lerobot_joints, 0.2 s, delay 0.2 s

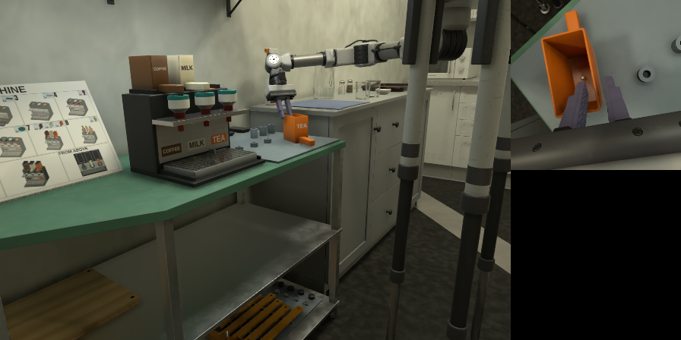R joints -8 86 -93 76 116 -96 72, 551 418 906, -50 -11 -86, -22 98 0, 22. Torso joints 668. Base. Camera -873 785 1103, 95 -16 -27, -17 -98 -3
{"j1.pos": -8.4, "j2.pos": 86.4, "j3.pos": -92.9, "j4.pos": 75.7, "j5.pos": 116.2, "j6.pos": -95.6, "j7.pos": 72.3, "grip.pos": 20, "t1.pos": 667.7, "forward.pos": 0.0, "left.pos": 0.0, "turn_left.pos": 0.0}

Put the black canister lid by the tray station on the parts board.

{"j1.pos": -9.0, "j2.pos": 88.4, "j3.pos": -90.5, "j4.pos": 73.6, "j5.pos": 117.6, "j6.pos": -98.9, "j7.pos": 72.2, "grip.pos": 20, "t1.pos": 667.7, "forward.pos": -0.1, "left.pos": 0.1, "turn_left.pos": 0.0}
